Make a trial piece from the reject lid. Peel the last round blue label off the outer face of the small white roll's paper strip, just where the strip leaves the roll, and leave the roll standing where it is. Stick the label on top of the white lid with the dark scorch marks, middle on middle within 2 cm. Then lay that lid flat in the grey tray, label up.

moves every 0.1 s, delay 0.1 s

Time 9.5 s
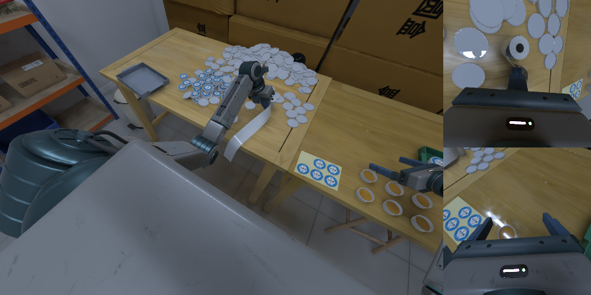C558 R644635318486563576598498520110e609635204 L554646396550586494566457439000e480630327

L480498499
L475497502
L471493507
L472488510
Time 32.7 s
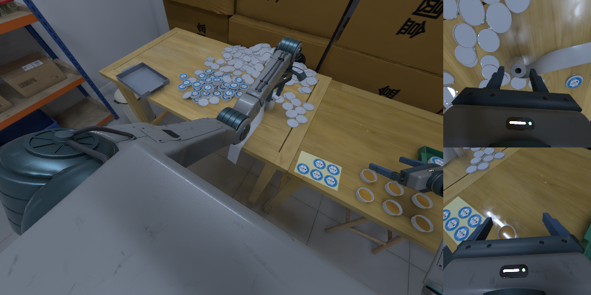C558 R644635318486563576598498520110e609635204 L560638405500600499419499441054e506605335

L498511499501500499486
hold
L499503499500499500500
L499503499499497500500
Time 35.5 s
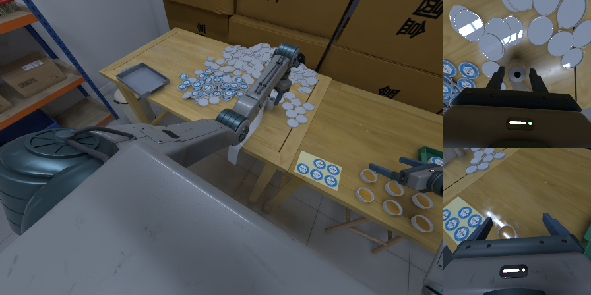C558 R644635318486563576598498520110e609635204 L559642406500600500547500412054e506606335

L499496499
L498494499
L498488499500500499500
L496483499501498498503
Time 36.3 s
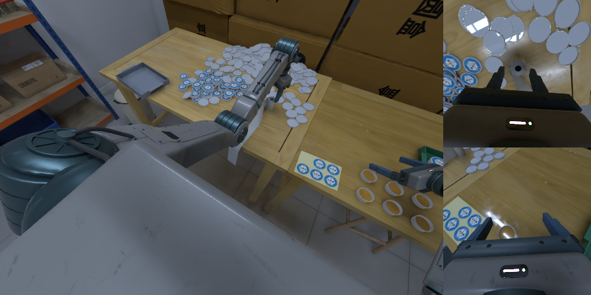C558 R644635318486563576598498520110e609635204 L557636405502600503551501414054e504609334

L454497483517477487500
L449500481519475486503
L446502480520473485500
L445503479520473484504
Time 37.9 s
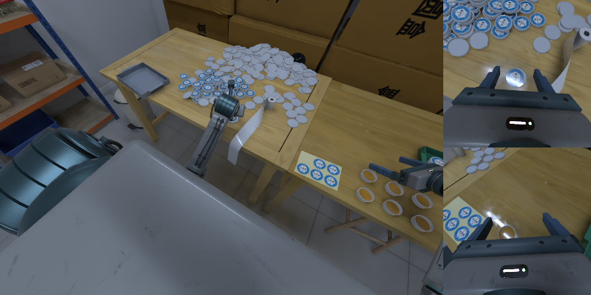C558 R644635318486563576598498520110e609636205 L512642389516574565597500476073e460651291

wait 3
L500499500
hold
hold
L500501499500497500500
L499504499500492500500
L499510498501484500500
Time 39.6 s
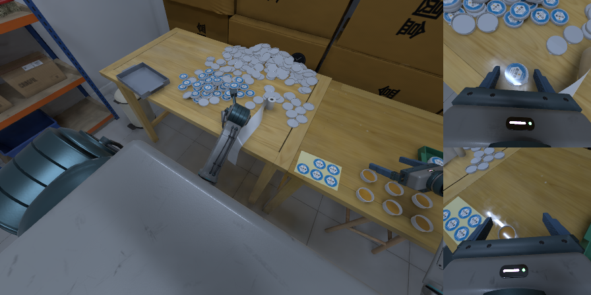C558 R644635318486563576598498520110e609636205 L512651388497574567600500504073e471651283

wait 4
L499497500
L499493500
L498485500
L495477502
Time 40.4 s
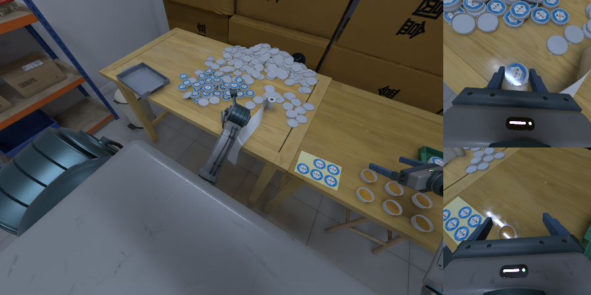C558 R644635318486563576598498520110e609636205 L512650388497574567600500504053e471651283

L487469507
L477465513500499500500
L461468521500498500500
L448473529500497500500
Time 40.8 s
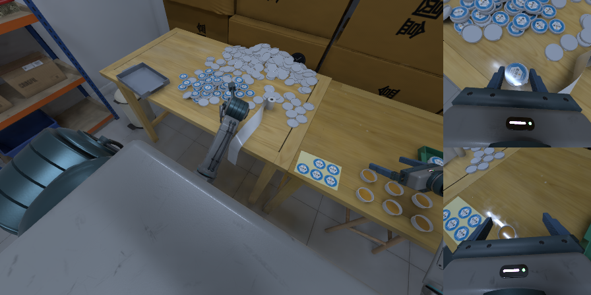C558 R644635318486563576598498520110e609636205 L508641391497574567600500505053e466650292

L435482536500496500500
L427488540500496500500
L422492542500495500500
L420494543500495500500
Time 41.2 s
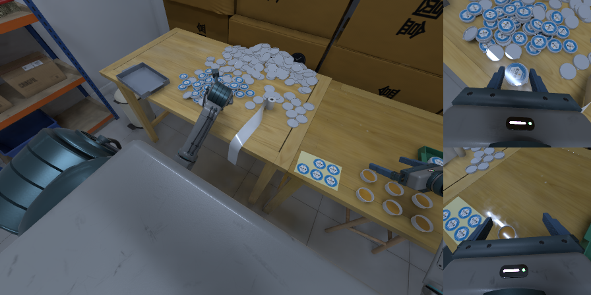C558 R644635318486563576598498520110e609635205 L492636400495574567600500508053e448647306

L420495543500494500500
L420495543500494500500
L420496543500494500500
L420495544500494500500
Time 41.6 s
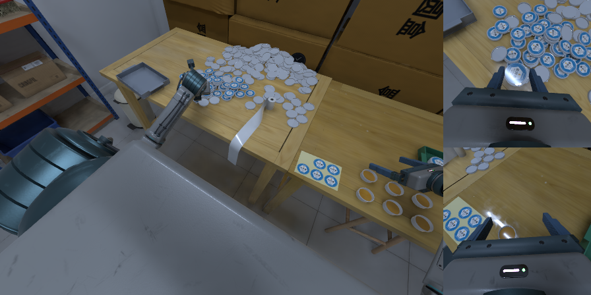C558 R644635318486563576598498520110e610635204 L468635413491574567599500514053e416634319

R500499499 L420495544500495500500
L421495544500495500500
L421495543500495500500
L421495543500494500500
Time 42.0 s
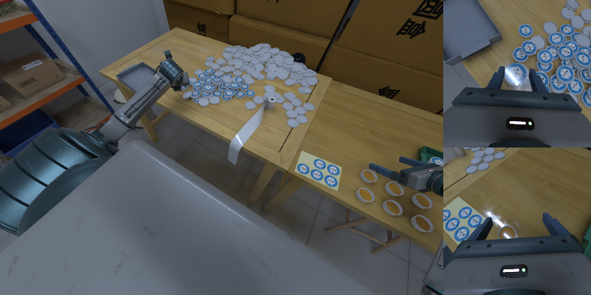C558 R645635318486563576598498520110e610635204 L441635429487574565598500520053e390612325

L420495543501494500500
L420495543501494500500
L421495542501494500500
L423496541500494500500
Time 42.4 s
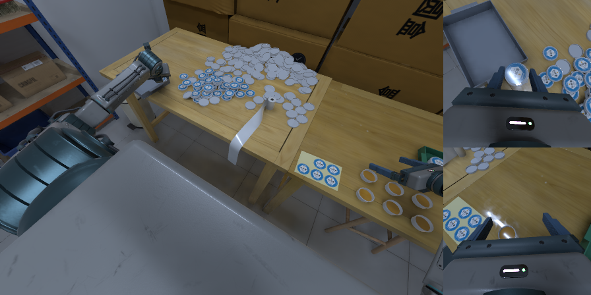C558 R645635318486563576598498520110e610635204 L416634443483574564597500526053e383600329

L428500538500495500500
L436506534500496500500
L448511527
L461514520501498501500
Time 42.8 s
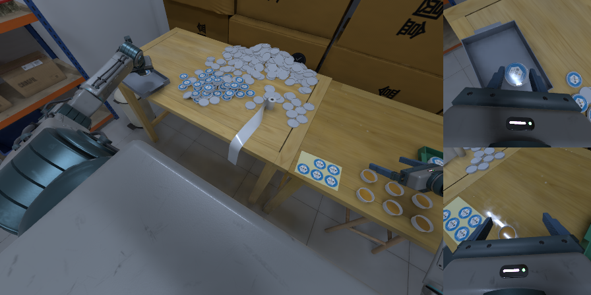C558 R645635318486563576598498520110e610635204 L394634456480575563595499531053e385597333

L476513513
L487510507
hold
hold
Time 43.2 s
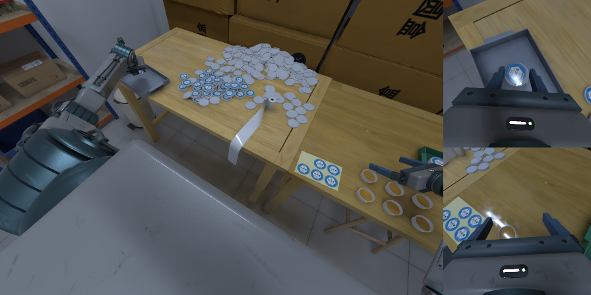C558 R645635318486563576598498520110e610635204 L386639460479574563595500532053e388598335

hold
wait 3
L501497498
hold
L501497498
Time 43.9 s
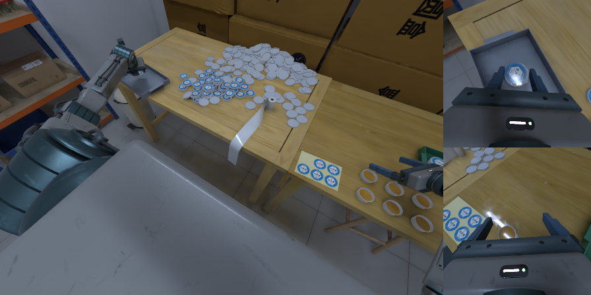C558 R645635318486563576598498520110e610635204 L386639460478574563595500532053e389599335

hold
hold
L500500499
L500503499
L501511499
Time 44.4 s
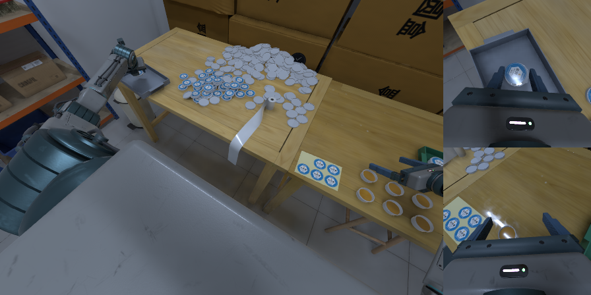C558 R645635318486563576598498520110e610635204 L386639460478574563595500532053e388599335

L501517498
L501522498
L500521498
L500518499
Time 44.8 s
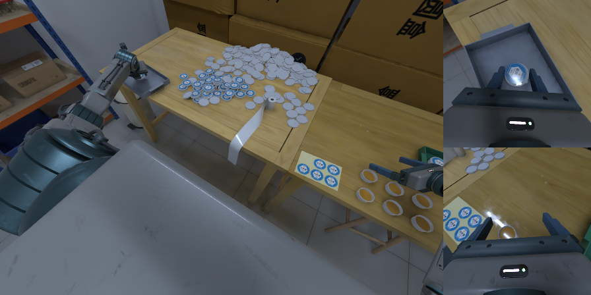C558 R645635318486563576598498520110e610635204 L386646460478574563595500532053e391602335

L500513499
L501508499
hold
hold
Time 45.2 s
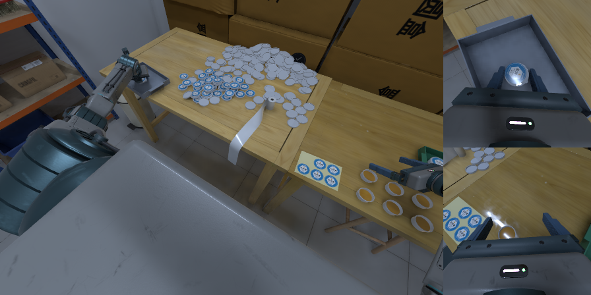C558 R645635318486563576598498520110e610635204 L386650460478574563595500532053e392603335

L500499498
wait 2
L500498499
hold
L500498499500501500515
hold
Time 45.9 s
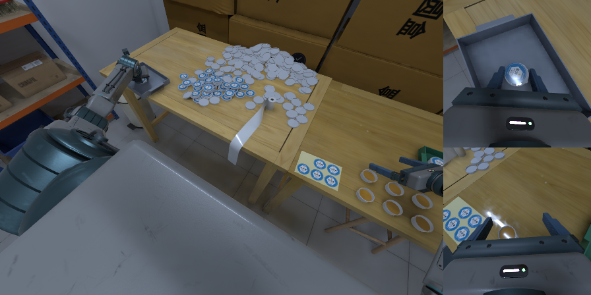C558 R645635318486563576598498520110e610635204 L386650460478574563595500532053e392603335

hold
hold
hold
hold
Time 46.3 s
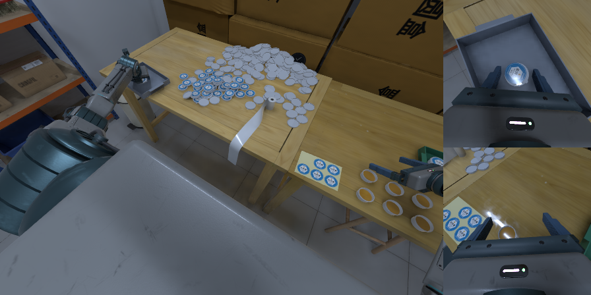C558 R645635318486563576598498520110e610635204 L386650460479574564595500531068e392603335

L500497499
L500495499
L500492499
L501484498
L502475495
L503465489
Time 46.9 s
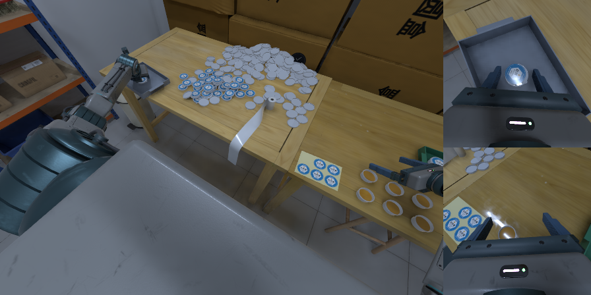C558 R645635318486563576598498520110e610635204 L386648460479574564595500531068e391603335

L505458482
L507455476
L509457472
L509466475
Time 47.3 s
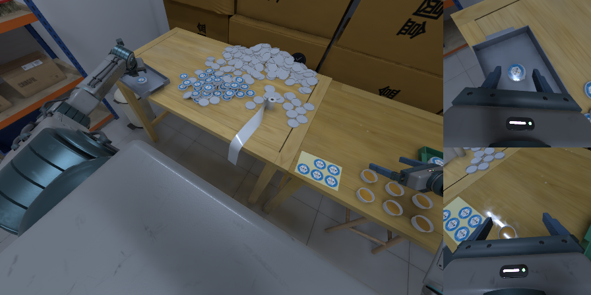C558 R645635318486563576598498520110e610635204 L387636455479574564595500532068e383596332

L508476481
hold
L503493494
hold
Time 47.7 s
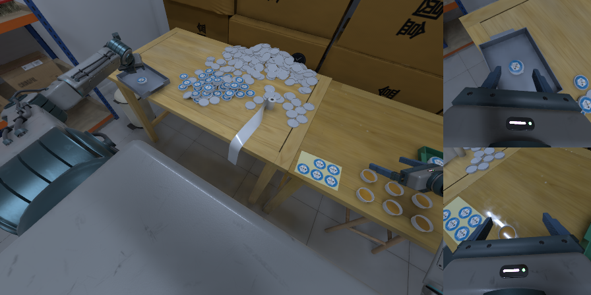C558 R645635318486563576598498520110e610635204 L389629450479574564595500531068e374585328

hold
hold
hold
hold
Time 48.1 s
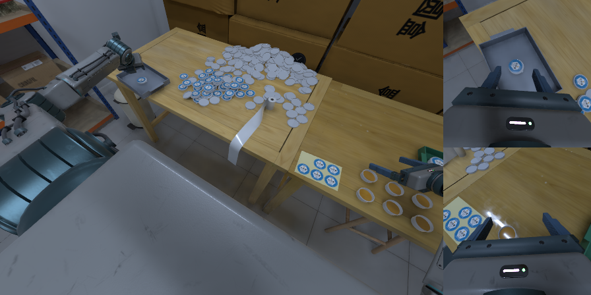C558 R645635318486563576598498520110e610635204 L390629450479574564595500531068e374584328

hold
hold
hold
hold
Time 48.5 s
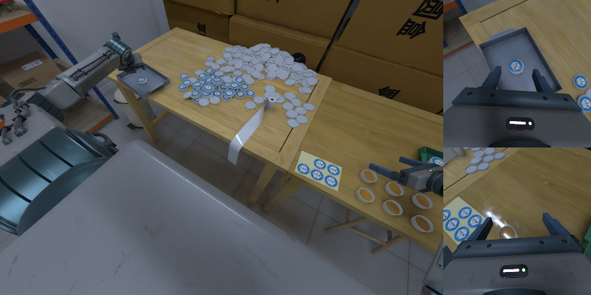C558 R645635318486563576598498520110e610635204 L390629450479574563595500531068e374584328

hold
hold
hold
hold
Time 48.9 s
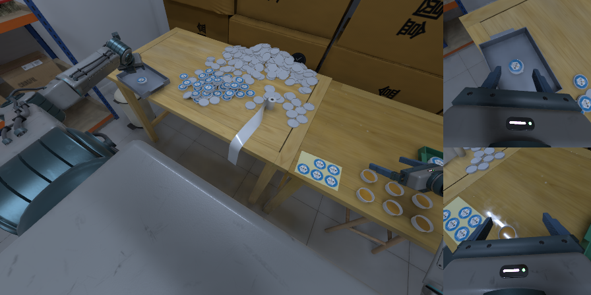C558 R645635318486563576598498520110e610635204 L390629450479574563595500531068e374584328

done
